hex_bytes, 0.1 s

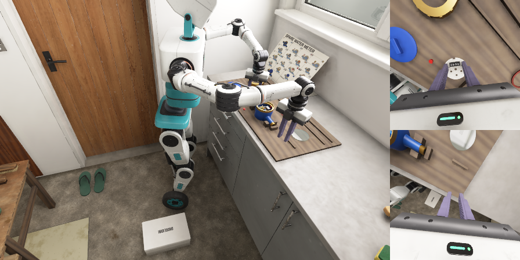R 410 694 726, 0 100 0, 61 0 -79, 23. L 374 782 1189, 0 100 0, 92 0 -40, 44. Base. Camera 1719, 1 67 74, 100 -2 0

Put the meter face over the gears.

800800800800800800D12800800809800800800CA3800800800
